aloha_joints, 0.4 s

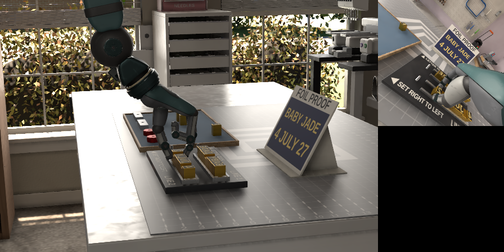R joints 90 72 97 -26 1, 72 -550 41, 1 0 -100, -2 -100 0, 5, tips 15 34 124, 16 63 125, 7 44 64. Torso joints 969. Base. Camera -1069 -361 348, 96 -18 -22, -19 -98 -2
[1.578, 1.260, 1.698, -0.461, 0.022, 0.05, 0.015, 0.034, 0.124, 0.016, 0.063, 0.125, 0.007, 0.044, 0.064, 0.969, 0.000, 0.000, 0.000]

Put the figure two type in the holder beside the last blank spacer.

[1.579, 1.264, 1.694, -0.461, 0.022, 0.09, 0.015, 0.030, 0.124, 0.016, 0.067, 0.125, 0.007, 0.044, 0.064, 0.969, 0.000, 0.000, 0.000]
